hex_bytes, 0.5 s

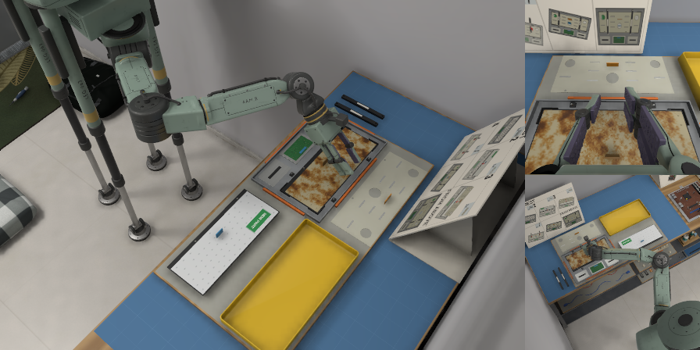R 192 1090 839, 55 71 -44, -62 0 -78, 38. Camera 1165, -3 80 59, 100 3 0

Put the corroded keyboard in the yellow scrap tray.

4F17FC64F80A86080CADD
